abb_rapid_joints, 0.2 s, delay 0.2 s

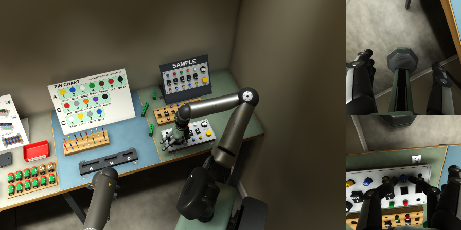R joints 20 122 -19 137 -65 23 91, 320 -430 901, 5 4 -100, 76 65 6, 21, tips 0 -21 145, 23 96 135, 0 19 147, -23 93 137. L joints 127 12 -112 102 -70 33 -92, 484 22 947, 0 0 -100, 0 -100 0, 126, tips 0 76 145, 23 -74 147, 0 -74 147, -23 -74 147. Torso joints 594. Base. Camera 4 425 2385, 23 -55 -80, -92 -38 0
T_ROB_R: MoveAbsJ [19.9,122.3,-19.2,136.9,-65.3,22.5,91.3], vmax, fine, tool0;
T_ROB_R: g_MoveTo 21.4;
T_ROB_R: Set_thumb [0.0,-20.5,145.1];
T_ROB_R: Set_index [23.0,95.8,134.6];
T_ROB_R: Set_middle [0.0,18.6,146.6];
T_ROB_R: Set_ring [-23.0,93.4,136.6];
T_ROB_L: MoveAbsJ [127.5,12.4,-111.8,101.6,-69.8,33.2,-91.9], vmax, fine, tool0;
T_ROB_L: g_MoveTo 126.1;
T_ROB_L: Set_thumb [0.0,75.7,144.9];
T_ROB_L: Set_index [23.0,-74.0,146.6];
T_ROB_L: Set_middle [0.0,-74.0,146.6];
T_ROB_L: Set_ring [-23.0,-74.0,146.6];
Set_torso [594.0];
Set_base [0.0,0.0,0.0];

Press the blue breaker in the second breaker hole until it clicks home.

T_ROB_R: MoveAbsJ [18.6,123.4,-14.9,136.3,-66.6,25.7,92.2], vmax, fine, tool0;
T_ROB_R: g_MoveTo 22.1;
T_ROB_R: Set_thumb [0.0,-20.9,144.8];
T_ROB_R: Set_index [23.0,102.1,129.7];
T_ROB_R: Set_middle [0.0,18.8,146.6];
T_ROB_R: Set_ring [-23.0,101.8,129.4];
Set_base [-0.1,0.0,0.0];
